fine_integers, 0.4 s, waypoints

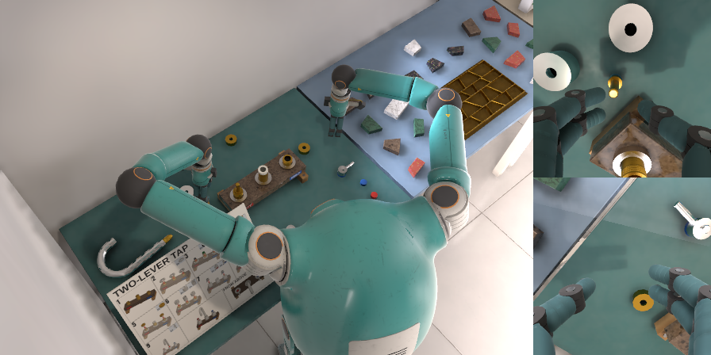R 542 -146 112, 1 0 -100, -94 35 -1, 53, tips 0 -35 145, 12 34 146, -12 35 147. L 417 318 89, 0 0 -100, 88 -48 0, 31, tips 0 24 146, 12 -24 147, -12 -24 147. Base. Camera -454 367 1545, 51 -14 -85, -26 -97 1
54247,-14587,11224,-17870,25790,-62,5251,0,-3533,14515,1152,3400,14649,-1151,3455,14657,41706,31810,8894,26983,16000,11,3149,0,2442,14556,1151,-2427,14658,-1152,-2407,14651,0,0,0

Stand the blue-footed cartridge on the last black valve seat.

54218,-14568,11217,-17874,25790,-65,5300,0,-3538,14506,1152,3405,14639,-1152,3467,14650,41027,32512,7868,26636,16591,7,3184,0,2452,14551,1151,-2445,14658,-1151,-2422,14654,-23,-11,0
